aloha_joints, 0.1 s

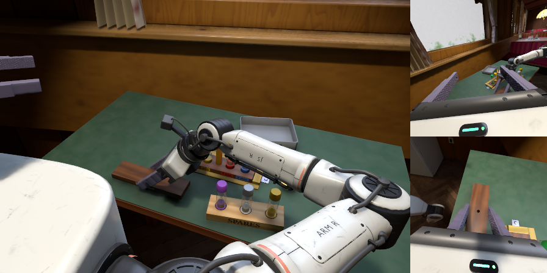R joints 75 48 -85 109 -83 47 -26, 460 -30 24, 12 68 -72, 98 -18 0, 56. L joints 22 38 23 139 -92 75 0, 423 177 313, 65 -75 -13, -75 -66 2, 128. Torso joints 260. Base. Camera -40 -273 563, 78 15 -60, 19 -98 0
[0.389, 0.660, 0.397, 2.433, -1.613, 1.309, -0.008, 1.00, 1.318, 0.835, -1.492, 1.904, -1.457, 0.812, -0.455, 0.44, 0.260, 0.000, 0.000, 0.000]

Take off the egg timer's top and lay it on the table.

[0.389, 0.659, 0.397, 2.433, -1.613, 1.309, -0.008, 1.00, 1.308, 0.834, -1.495, 1.900, -1.464, 0.804, -0.459, 0.36, 0.260, 0.000, 0.000, 0.000]
